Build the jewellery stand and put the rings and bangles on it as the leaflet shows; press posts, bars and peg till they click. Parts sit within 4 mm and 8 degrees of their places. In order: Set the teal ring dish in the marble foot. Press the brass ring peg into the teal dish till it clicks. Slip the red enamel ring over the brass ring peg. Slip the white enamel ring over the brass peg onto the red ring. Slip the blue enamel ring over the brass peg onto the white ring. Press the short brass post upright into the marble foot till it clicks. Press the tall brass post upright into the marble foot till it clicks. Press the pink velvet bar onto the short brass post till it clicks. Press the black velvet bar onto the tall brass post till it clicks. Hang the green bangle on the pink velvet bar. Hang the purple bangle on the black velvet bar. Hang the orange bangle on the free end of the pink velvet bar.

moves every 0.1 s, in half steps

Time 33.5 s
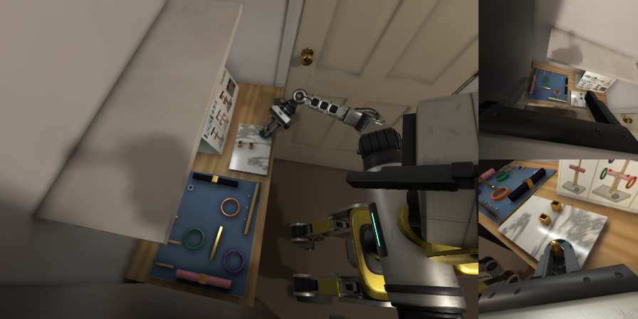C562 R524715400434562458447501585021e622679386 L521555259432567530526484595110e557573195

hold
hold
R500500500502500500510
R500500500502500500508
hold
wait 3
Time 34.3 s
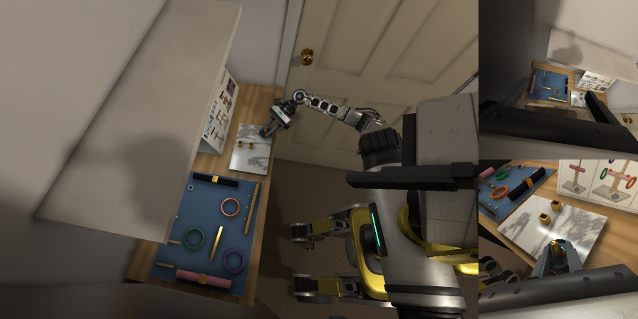C562 R524715400434562458447501585028e623679385 L521555259432567530526484595110e557573195

R498470498
R489442491500498500500
R460438467500494502500
R431470441500492500500
R412486431500492502500
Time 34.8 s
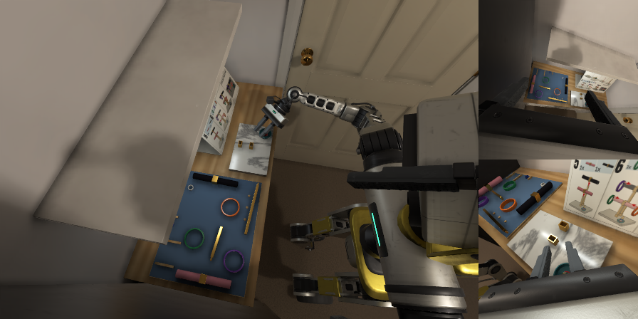C562 R514705391435562456444500583029e619676390 L522555258432567530526484595110e557573195

R410490429498492502500
R412494429498492502500
R410496429500492502500
R408498428500492502500e414506508
R410498429498492502500e408518495
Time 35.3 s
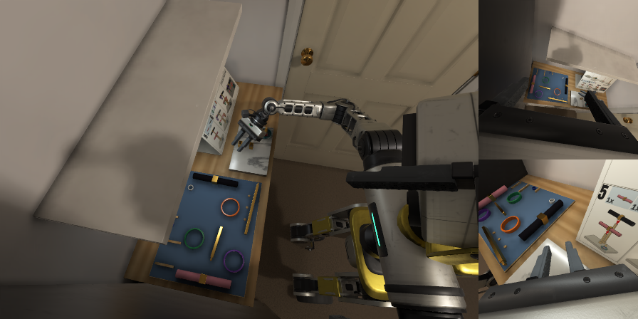C562 R490704372438561450437501578029e599675395 L521555259432567530526484595110e557573195

R410500429498492502500e406526481
R408502430500492502500
R408502428500492502500
R408502426500492502500
R408504426498492504500
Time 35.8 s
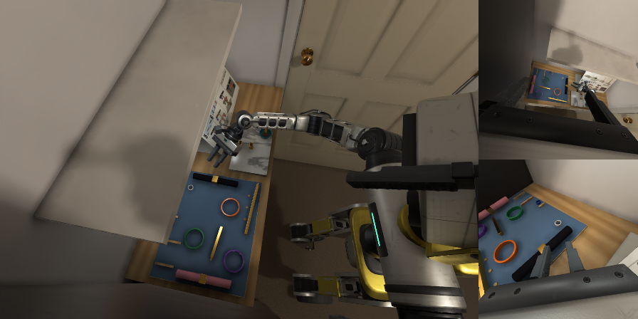C562 R469704356441560446432500574029e573681387 L521555259432567530526484595110e557573195

R410506427498492502500
R410510425500492502500
R414514427500492502500
R433530442500494502500
R455540458500496502500
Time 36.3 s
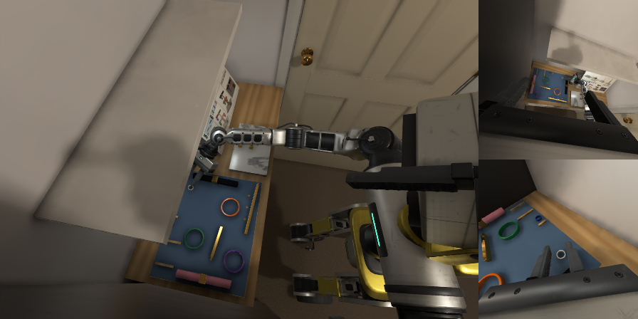C562 R446709337444558440427500568029e550681371 L521555258432567530526484595110e557573195

R479532477
hold
R498502500
hold
hold
R504520500500500500505
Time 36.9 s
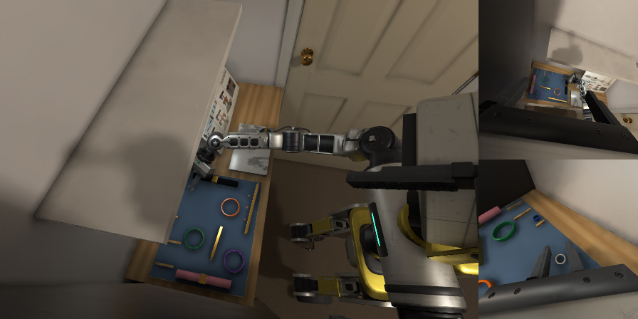C562 R444712335444558440427500568029e547681367 L521555259432567530526484595110e557573195

R508536501
R506538501
R502524498
R500514498
hold
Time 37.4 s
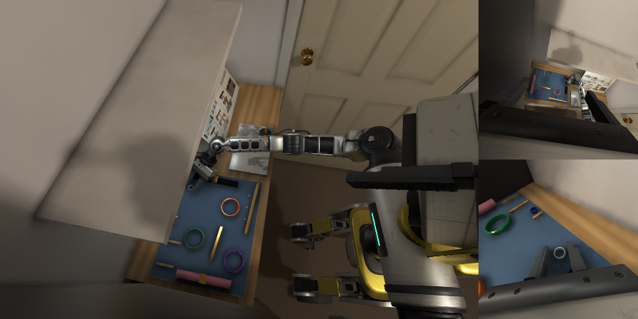C562 R445719335444557440427500568034e548683366 L521555258432567530526484595110e557573195

hold
hold
R500500500500500500482
hold
hold
hold
R500500500500500500493
R500500500500500500504
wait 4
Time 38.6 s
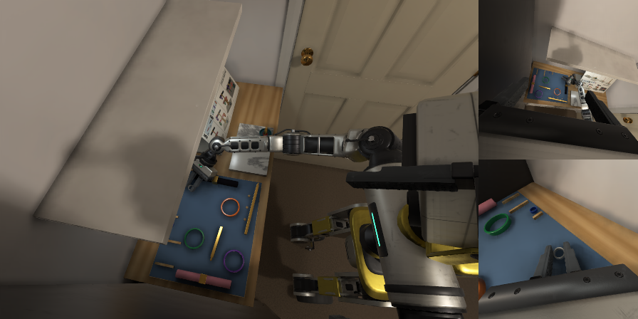C562 R445719335444557440427500568021e548683366 L521555258432567530526484595110e557573195

R509470509500506500500
R522442521500512500500e534506536
R545442542500522500500
R567462558500530500500
R582472568500532500500
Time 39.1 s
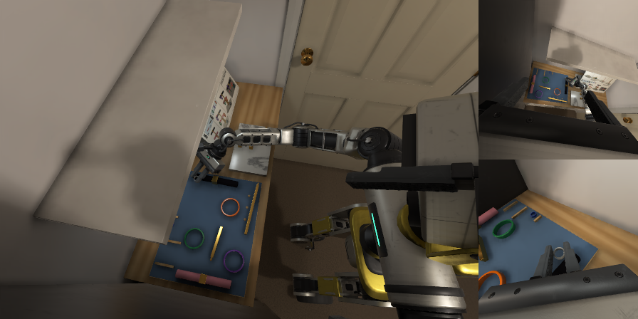C562 R454709343436558450438499579021e561685377 L521555258432567530526484595110e557573195

R584474571498532500500
R584478571498534500500e606490553
R586482571500534500500e606484543
R586482573500534500500e605478535
R586482573500534500500e604474527
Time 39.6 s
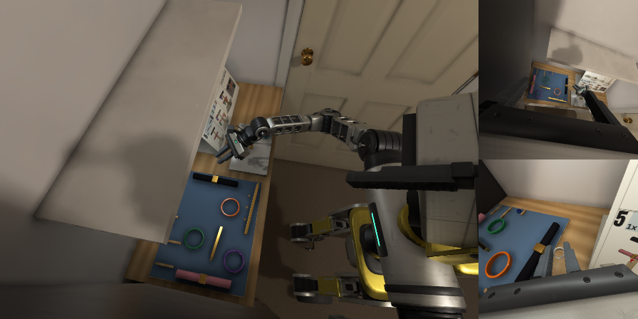C562 R474703360424558469462499592021e589681391 L521555259432567530526484595110e557573195

R586484573500534500500e603480512
R586486575500534500500e601492494
R587486577500534500500
R589488577500536500500
R589490577500536498500
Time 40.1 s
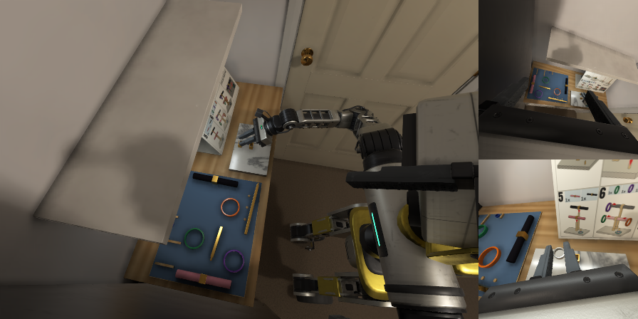C562 R497699379418557493491499600021e616679389 L521555259432567530526484595110e557573195

R589490579500536498500
R591492579500536500500
R590498575500534500500
R571516559500528498500
R546530540500522498500
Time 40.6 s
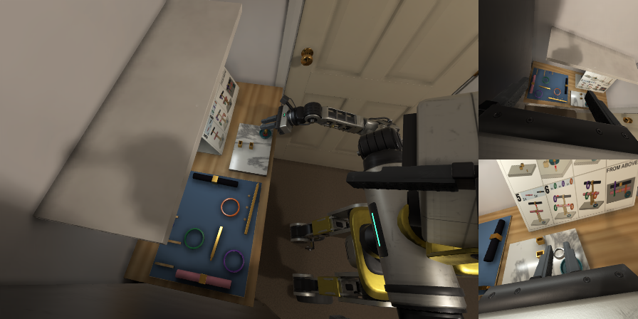C562 R520696398420557518521500598021e634681375 L522555258432567530526484595110e557573195

R521526523
R507512509
hold
hold
R500508498
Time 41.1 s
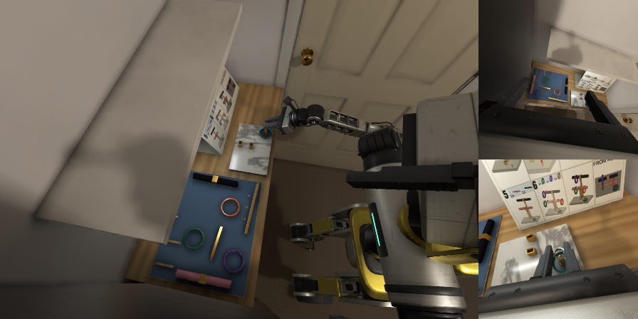C562 R524700402422558524528499596021e636682372 L521555259432567530526484595110e557573195

R500516496e502500496
R500528498e503502492
R500538500e501506490
R500542500e499510488
R500540500
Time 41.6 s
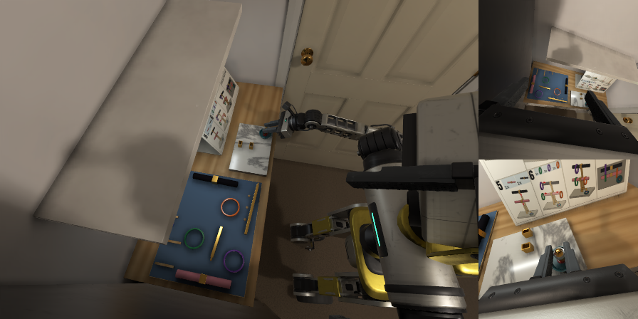C562 R524708401422558524528499596021e637683370 L521555258432567530526484595110e557573195

R500534500
R500524500
R500512500
hold
hold
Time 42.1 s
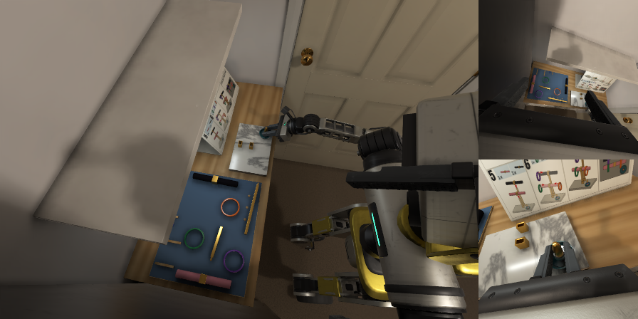C562 R524713401422558524528499596021e636685368 L521555258432567530526484595110e557573195

R500500500498500500510
R500500500500500500508
R500500500500500500500
hold
hold
hold
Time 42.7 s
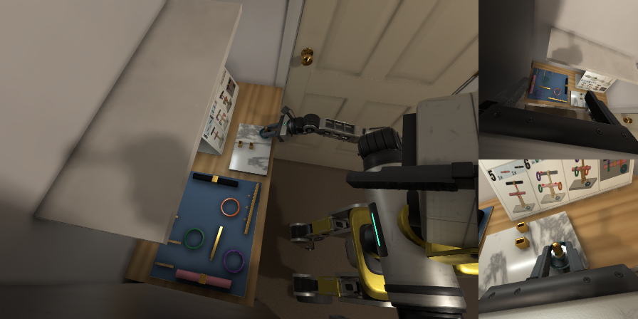C562 R524713401422558523528500596029e636685368 L521555259432567530526484595110e557573195

R510466497
R515432490
R500418470500492502500e509474523
R476428451500484502500
R450450433498480500500
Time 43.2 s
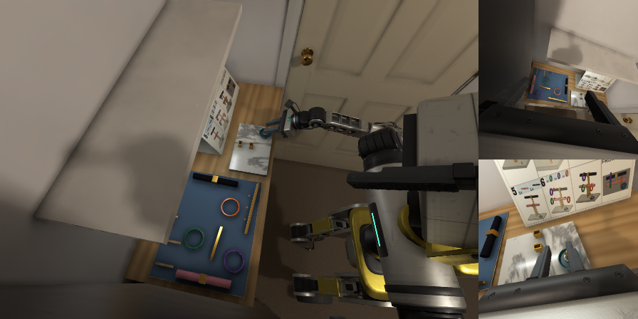C562 R524699396420557519523500597029e637680372 L522555258432567530526484595110e557573195

R433470421498480500500
R423484418500480502500
R421490416500478502500e421514541
R421496418500478502500e413510538
R421498418500478502500e408512529
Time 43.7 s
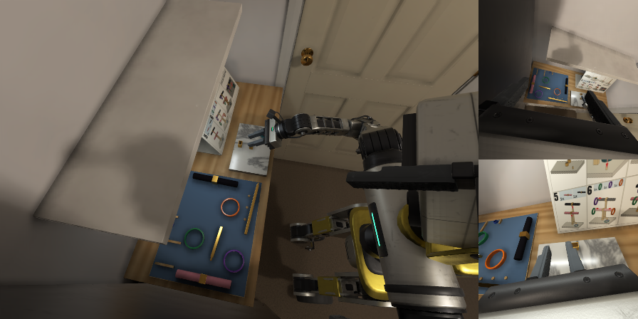C562 R506694376418557505506501600029e618684383 L522555258432567530526484595110e557573195

R419500418500480502500e403514521
R419502418500480502500e400514508
R419504418500478502500e402518496
R419504418498478502500e401520484
R421504418498478502500e404520474
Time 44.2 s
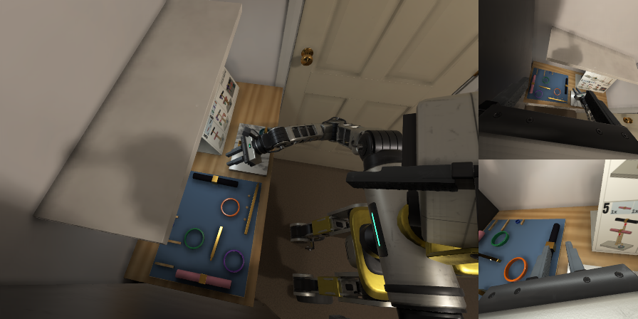C562 R483694352418555488486501599029e591689384 L522555258432567530526484595110e557573195

R421504418500478502500e408516465
R419506418500478502500
R419506418498478502500
R420508416498478502500
R421510416498478502500
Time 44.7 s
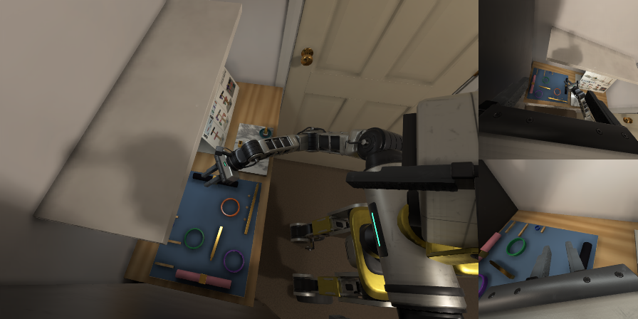C562 R462696331421554472467501594029e567691373 L521555259432567530526484595110e557573195

R421510418500478502500
R421512418500478502500
R421514418498478502500
R421518418498478502500
R425528420498478502500
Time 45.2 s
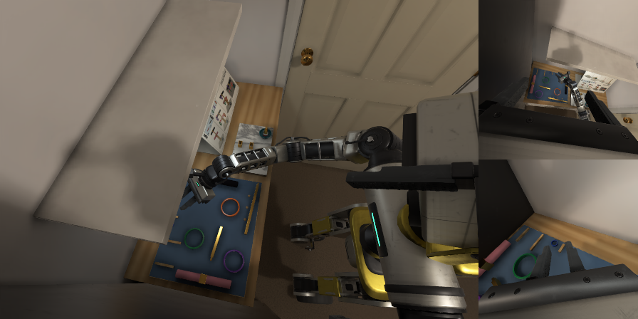C562 R441699310428554457449500586029e547686359 L521555259432567530526484595110e557573195

R430540427500480502500
R448552447500486502500
R468556468
R486540486498498500500
R495514493
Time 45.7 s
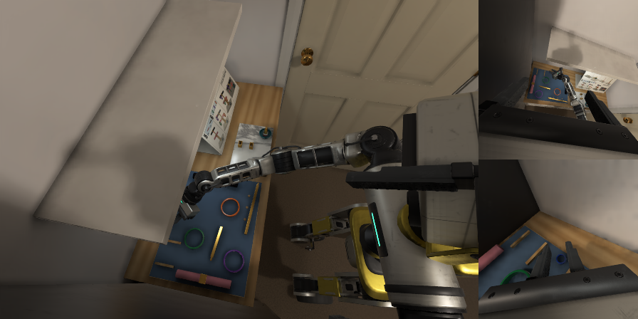C562 R430710299432553449440500580029e536680346 L521555258432567530526484595110e557573195

hold
hold
R502522500500500500505
R504542500
R504544498
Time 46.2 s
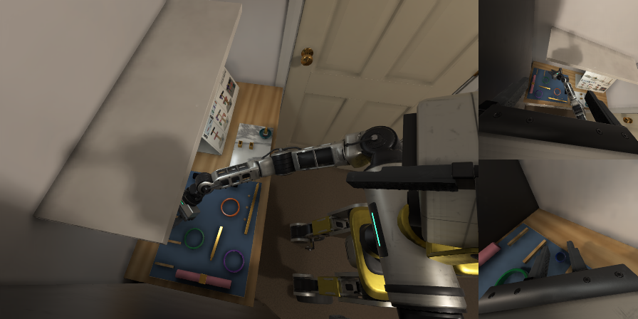C562 R430715298432553449440500580034e537681344 L522555259432567530526484595110e556573195

R500530498
hold
R500504500
hold
R500502502502498500500
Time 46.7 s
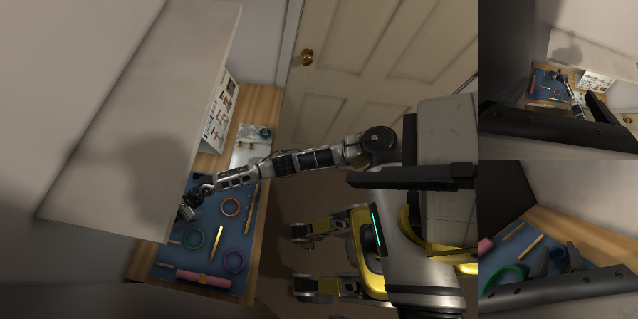C562 R430719298432553449440501580034e537681343 L521555259432567530526484595110e556573195

hold
R500500500500500500500
hold
hold
R500500500500500500481
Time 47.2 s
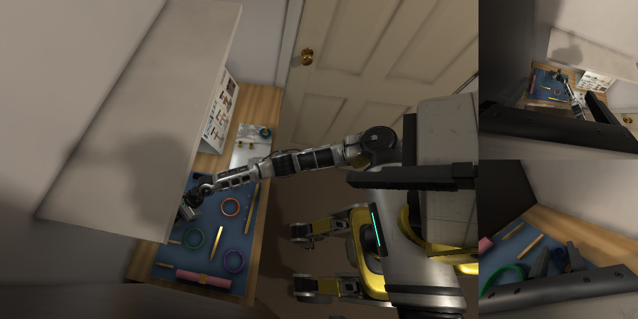C562 R430719298432553449439500580034e537681343 L521555258432567530526484595110e556573195

hold
hold
hold
hold
R500500500500500500493
R500500500500500500504
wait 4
R509470511
R521446525
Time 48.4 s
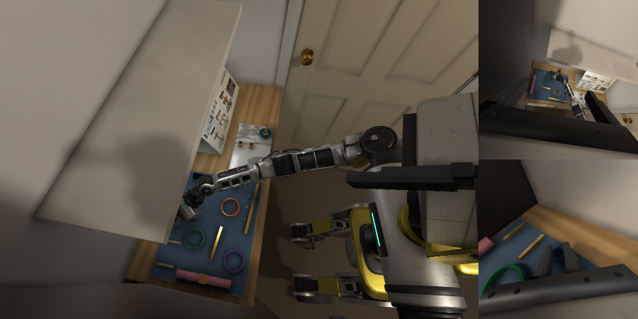C562 R430719298433553449439500580021e537682345 L521555258432567530526484595110e557573195

R545448548500502500500e542526566
R566466568e563534576
R575476580
R577480582500502500500
R577484582
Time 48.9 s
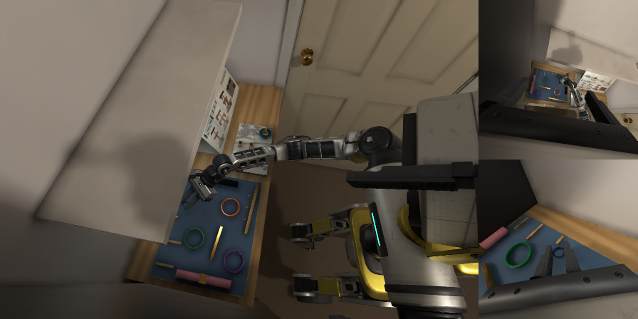C562 R447707316431553450441500581021e553688365 L521555259432567530526484595110e556573195

R577486582498502500500
R577486582498502500500
R579486582
R579488584500502500500
R577488584
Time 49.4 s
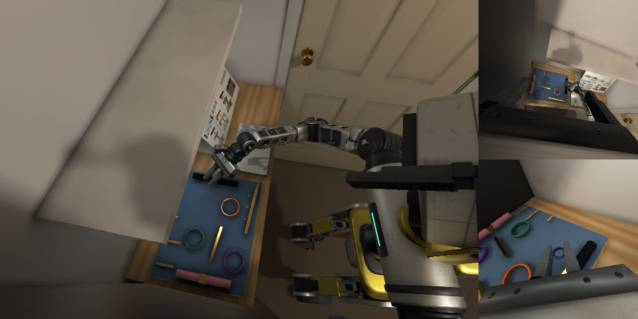C562 R467703338430553452443500582021e574685384 L521555259432567530526484595110e556573195

R577488584
R577488584500502500500e589452551
R577490584e589450543
R577490584500502500500e589448533
R576488586500502500500e589460517
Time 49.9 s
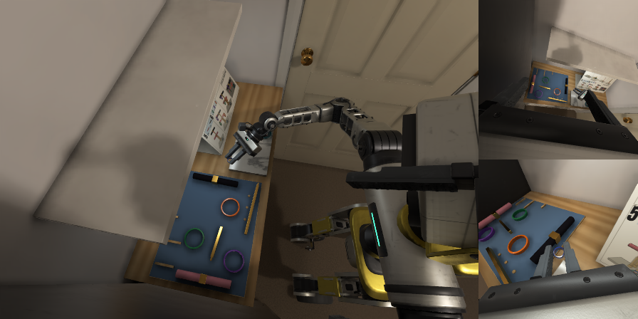C562 R488700360430553453444500583021e598672397 L521555258432567530526484595110e557573195

R574488586
R576490586500504500500
R576492586
R578492586
R578494588500502502500
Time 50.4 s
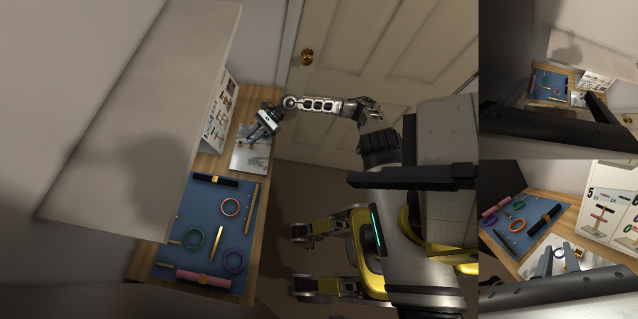C562 R508697381429553454446500584021e618671393 L522555258432567530526484595110e557573195

R578496588498504502500
R575500584498504500500
R559514565
R539528545500502500500
R519524522
